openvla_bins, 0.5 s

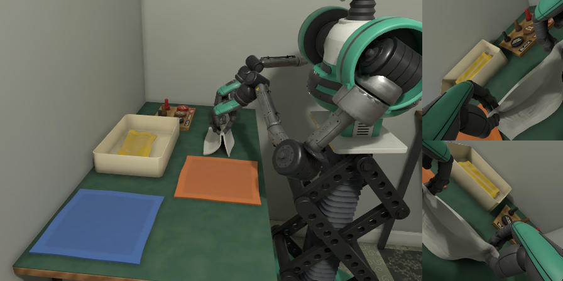R 59 -118 1312, -4 89 45, -100 0 -9, 2, tips 16 41 122, 24 59 125, 7 58 125, -10 43 56, -22 41 51. L 43 -35 1142, -5 90 43, 97 15 -20, 4, tips 16 -41 122, 23 -60 125, 6 -60 125, -10 -43 56, -22 -41 51. Base. Camera 557, 4 -90 -44

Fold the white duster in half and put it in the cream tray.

117 101 111 128 128 128 0 128 128 128 128 128 128 128 128 128 128 128 128 128 128 128 117 100 111 128 128 128 0 128 128 128 128 128 128 128 128 128 128 128 128 128 128 128 128 128 128
